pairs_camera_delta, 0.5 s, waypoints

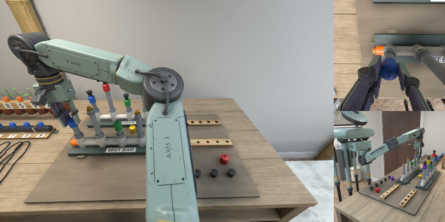R -351 32 506, 0 81 58, 100 -1 2, 27. Base. Head 0 35. Camera 487, 0 -82 -58

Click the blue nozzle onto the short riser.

position x=+0 y=+0 z=+0 rotation rx=-0.1 ry=+0.3 rz=+0.0 grip=+13 | base forward=+0 left=+0 turn_left=+0.0 | head pan=+0.1 tilt=-0.1
